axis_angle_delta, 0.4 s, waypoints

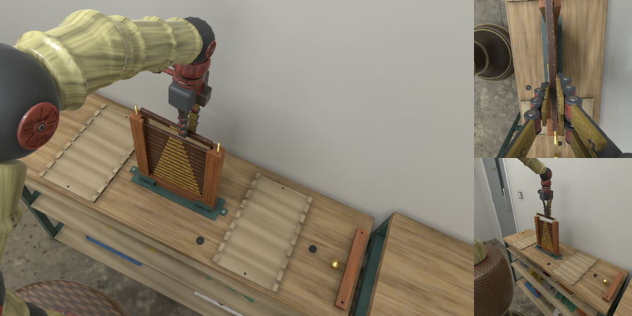R 579 4 345, 0 5 -100, 100 1 1, 9. Base. Camera 72 -278 1103, 54 15 -83, 42 -90 12

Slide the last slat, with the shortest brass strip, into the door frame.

position: 0.2 -0.2 -1.1; rotation: 0.89 0.40 -0.20 0.1; gripper: 0.0
base: 0.0 0.0 0.0
